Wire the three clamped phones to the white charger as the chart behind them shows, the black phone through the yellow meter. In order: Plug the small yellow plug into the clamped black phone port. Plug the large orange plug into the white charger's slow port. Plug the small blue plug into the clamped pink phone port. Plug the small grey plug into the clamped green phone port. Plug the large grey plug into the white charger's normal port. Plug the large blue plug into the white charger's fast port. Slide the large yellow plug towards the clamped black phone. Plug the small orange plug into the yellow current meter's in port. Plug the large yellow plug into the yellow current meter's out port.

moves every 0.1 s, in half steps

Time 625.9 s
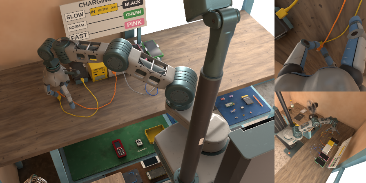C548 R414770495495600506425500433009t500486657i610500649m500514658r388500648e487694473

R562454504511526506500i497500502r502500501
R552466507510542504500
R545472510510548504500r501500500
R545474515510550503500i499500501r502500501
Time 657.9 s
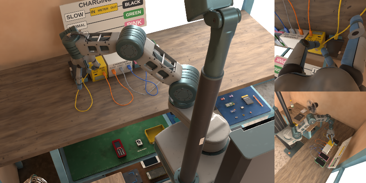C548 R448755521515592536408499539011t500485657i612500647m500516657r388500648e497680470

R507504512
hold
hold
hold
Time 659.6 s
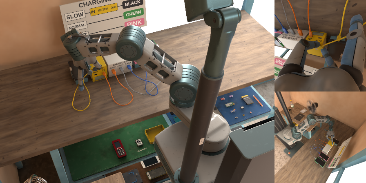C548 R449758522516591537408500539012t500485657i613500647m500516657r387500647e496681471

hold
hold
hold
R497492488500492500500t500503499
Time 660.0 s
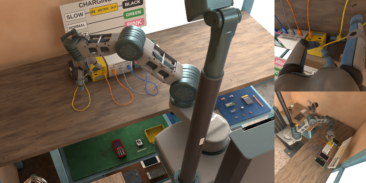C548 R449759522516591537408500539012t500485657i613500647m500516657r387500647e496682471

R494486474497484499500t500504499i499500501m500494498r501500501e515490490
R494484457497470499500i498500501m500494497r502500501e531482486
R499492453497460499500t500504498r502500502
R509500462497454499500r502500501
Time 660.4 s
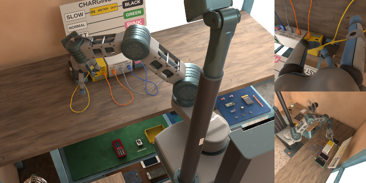C548 R447757516511592538403501524012t500485658i612500648m500516658r389500648e502678468

R520508479497452499500i498500501r502500501
R529512491496452500500r501500500
R533514496496452500500
R533516497496452500500
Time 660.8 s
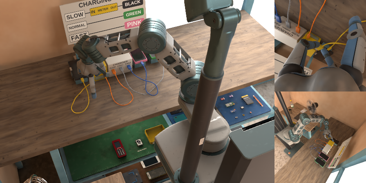C548 R452759511497592538401502486012t500485657i610500649m500516657r390500649e516672470

R532520500497454499500
R523532508497466499500
R508542516497480499500
R498540518
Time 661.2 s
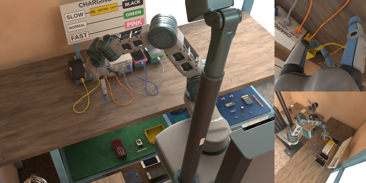C548 R456765513488593535408503461012t500485657i609500649m500516657r390500649e523670473

R496526517498498501500
R497512510
hold
hold
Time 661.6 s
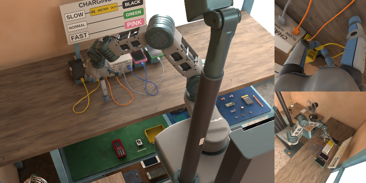C548 R456769515488593534408503461012t500485657i609500649m500516657r390500649e522672475

hold
hold
R502496506
R502494510501498502500
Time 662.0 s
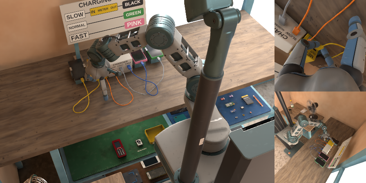C548 R456769515488593534408502460012t500485657i609500649m500516657r390500649e522672475

hold
R500500504
R497502503
R497502503
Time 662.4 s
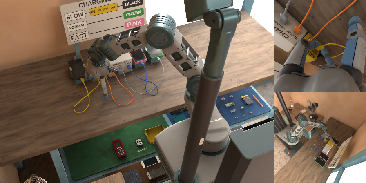C548 R455769517487593534408502460012t500485657i609500649m500516657r390500649e522672476

R497502503
hold
hold
R499500503
hold
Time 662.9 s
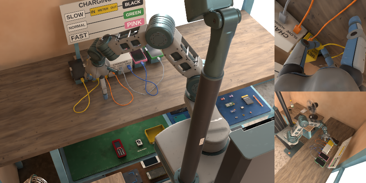C548 R455769517487593534408502460012t500485657i609500649m500516657r390500649e522672476

hold
hold
R501500497
R500500496
hold
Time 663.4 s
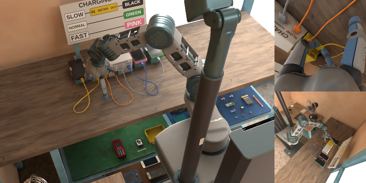C548 R455769517487593534408502460012t500485657i609500649m500516657r390500649e522672476

R499500498
hold
R499500503
hold
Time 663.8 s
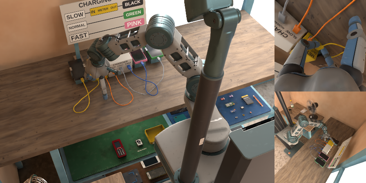C548 R455769517487593534408502460012t500485657i609500649m500516657r390500649e522672476

R499500503
R499500503
hold
hold
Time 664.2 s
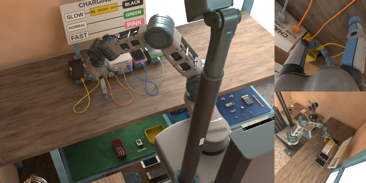C548 R455769517487593534408502460012t500485657i609500649m500516657r390500649e522672476

R501504502507500502500t500509495i501500500m500485492
R501506502512500504500t500517490i499500501m500473484r501500501
R501504502510500504500t500524485i496500503m500464474r505500503
R500500504i495500503r506500504
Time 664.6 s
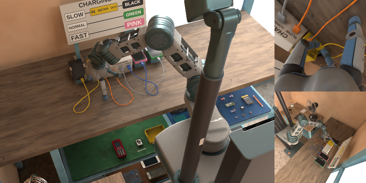C548 R455769517485591540408502460009t500486656i609500650m500515657r392500650e522672474

Ri494500504r507500504
Rr507500504
Ri495500503r506500503
hold
hold
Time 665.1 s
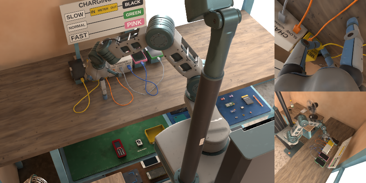C548 R455769517485591539408502460009t500487656i605500652m500515657r400500654e522672474

hold
R500502506i497500502r503500501
R499504509
R497504510
R498504512i499500500
hold
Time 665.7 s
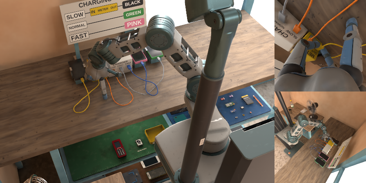C548 R455769517485591539409502460009t500486656i605500653m500515657r400500654e522672475

hold
R497504514i496500502
R496504517i494500503
R497504519
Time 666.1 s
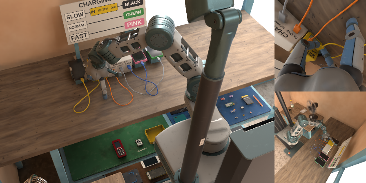C548 R455769517485591539409502459009t500486656i604500653m500515657r400500654e521672475

R496504523501502502500
R493504526t500523485i494500503
R494506524
R495506515
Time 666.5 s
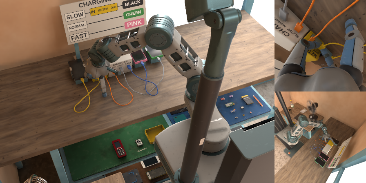C548 R454769519485591539408502460009t500487656i601500654m500515657r401500655e521673476

R495506515
R494506517
hold
hold
R497506510
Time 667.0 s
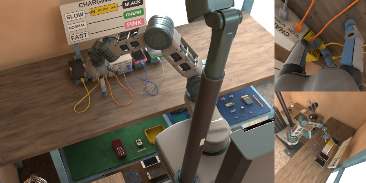C548 R454769520485591539408502460009t500487656i601500654m500515657r401500654e521673476

R500506506
R500506504
hold
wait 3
R501502502
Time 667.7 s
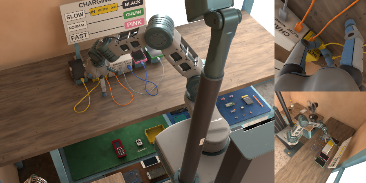C548 R454769520485591539408502460009t500487656i601500654m500515657r401500654e521673476

R502500499t500518489i497500501m500472482r502500501
R501500497t500506497i499500500m500490495r501500500
Rt500499500i501500500m500501500r499500500
Rt500498500i501500500m500502500r499500500
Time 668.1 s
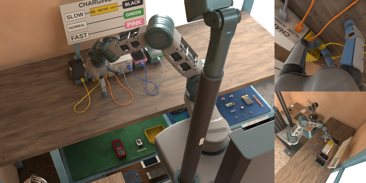C548 R454769519485591539408502460012t500485657i600500655m500516657r400500654e521672476

R499500498r500500501
Rr501500500
Rt500499499i503500498m500500499r499500499
hold
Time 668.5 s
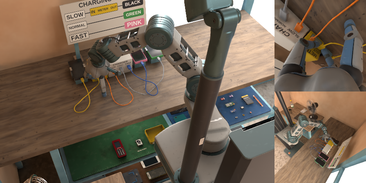C548 R454769519485591539408502460015t500484656i600500655m500518657r400500654e521672475

R501502497i503500498
R500502496
R502502493t500497501i523500484r477500485
R499502492t500499501i519500487m500497499r481500488
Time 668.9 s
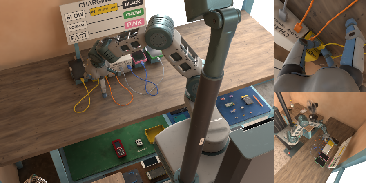C548 R454769518485591539408502460016t500482656i606500651m500518657r394500651e521672475

R500502494i511500493r489500493
Rt500501500i498500501r501500501
Rt500499501i505500496m500503502r494500495
hold
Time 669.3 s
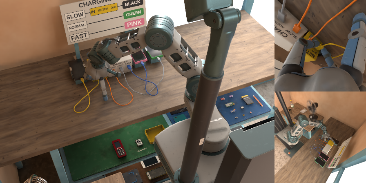C548 R454769518485591540408502460016t500481657i617500644m500516656r382500644e521672475

Rt500504500m500498501
Rt500505500m500496500
Rt500505500m500495500
Rt500501499m500498499
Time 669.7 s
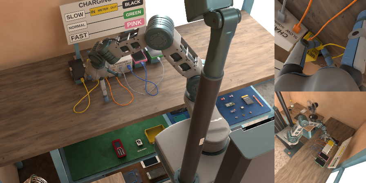C548 R454769518485591540408502460013t500484658i624500639m500516658r376500638e521672475

Rt500503498i499500501m500495497r502500502
Ri496500503r504500503
Rt500504498i495500504m500494497r505500504
Ri495500504m500494498r505500504
